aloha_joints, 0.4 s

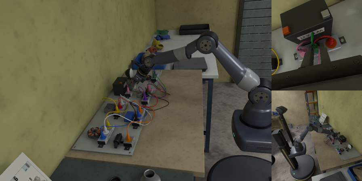R joints 11 52 53 8 35 -11, 778 -122 53, 64 -5 -77, -8 -100 -1, 18. Torso joints 391. Base. Camera 372 1089 684, 26 -85 -46, -96 -24 -11
[0.192, 0.909, 0.932, 0.134, 0.610, -0.193, 0.17, 0.391, 0.000, 0.000, 0.000]

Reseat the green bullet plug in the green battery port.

[0.195, 0.872, 1.004, 0.145, 0.577, -0.207, 0.17, 0.392, 0.000, 0.000, 0.000]
